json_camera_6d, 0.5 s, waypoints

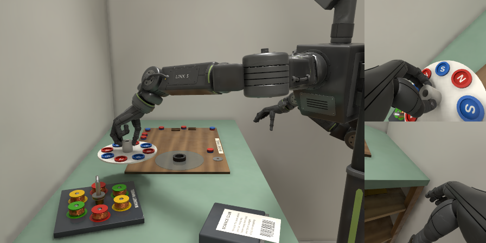R 391 14 1465, -35 91 23, -58 -40 71, 81, tips 13 -10 103, 18 89 104, 3 90 105, -11 90 102, -24 88 86. L -157 59 877, 1 96 28, 100 1 -8, 21, tips 12 -24 104, 20 -56 105, 5 -57 105, -8 -36 47, -18 -35 43. Base. Camera 430, -1 -96 -27
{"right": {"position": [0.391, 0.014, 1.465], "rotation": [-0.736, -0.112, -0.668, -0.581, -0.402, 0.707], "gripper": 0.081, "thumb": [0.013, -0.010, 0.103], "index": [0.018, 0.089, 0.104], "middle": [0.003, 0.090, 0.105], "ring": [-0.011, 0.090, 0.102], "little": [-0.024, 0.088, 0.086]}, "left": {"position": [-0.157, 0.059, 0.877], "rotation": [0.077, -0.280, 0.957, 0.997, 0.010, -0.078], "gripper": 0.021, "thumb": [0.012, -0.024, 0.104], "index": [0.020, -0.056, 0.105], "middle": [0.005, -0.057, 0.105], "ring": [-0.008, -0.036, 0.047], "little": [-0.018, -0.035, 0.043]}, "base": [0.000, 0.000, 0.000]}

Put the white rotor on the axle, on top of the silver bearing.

{"right": {"position": [0.391, 0.014, 1.465], "rotation": [-0.736, -0.112, -0.668, -0.581, -0.402, 0.707], "gripper": 0.081, "thumb": [0.013, -0.010, 0.103], "index": [0.018, 0.089, 0.104], "middle": [0.003, 0.090, 0.105], "ring": [-0.011, 0.090, 0.102], "little": [-0.024, 0.088, 0.086]}, "left": {"position": [-0.210, 0.082, 0.753], "rotation": [-0.237, -0.263, 0.935, 0.972, -0.069, 0.226], "gripper": 0.006, "thumb": [0.016, -0.051, 0.093], "index": [0.018, -0.042, 0.100], "middle": [0.004, -0.043, 0.099], "ring": [-0.008, -0.035, 0.047], "little": [-0.018, -0.035, 0.043]}, "base": [0.000, 0.000, 0.000]}
